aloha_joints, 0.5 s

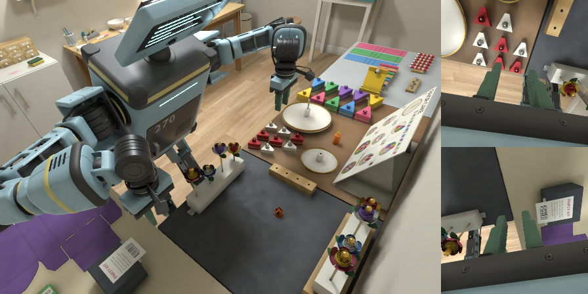R joints 132 70 -92 126 -76 98 -122, 380 -312 254, 0 0 -100, 0 -100 0, 24. L joints 125 65 -85 127 -77 99 -117, 380 286 248, 0 0 -100, 0 -100 0, 40. Torso joints 432. Base. Camera 763 -462 819, -50 53 -68, 76 64 -7
[2.180, 1.141, -1.481, 2.223, -1.340, 1.734, -2.042, 0.36, 2.303, 1.214, -1.602, 2.205, -1.322, 1.716, -2.135, 0.22, 0.432, 0.000, 0.000, 0.000]

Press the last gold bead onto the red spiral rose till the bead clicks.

[2.179, 1.142, -1.481, 2.220, -1.345, 1.738, -2.043, 0.36, 2.302, 1.213, -1.603, 2.205, -1.322, 1.716, -2.135, 0.22, 0.432, 0.000, 0.000, 0.000]
